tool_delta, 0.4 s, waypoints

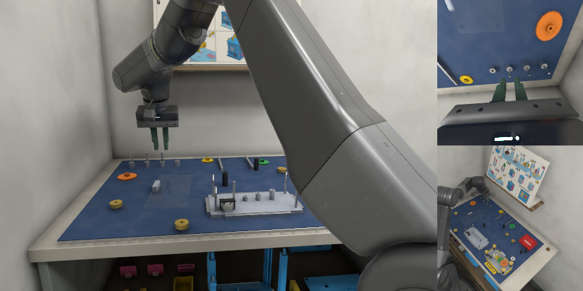R -170 199 776, -3 94 33, -100 0 -9, 17. Base. Camera 1074, 0 25 97, 100 0 0

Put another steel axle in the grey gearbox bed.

R512500530 B500500500
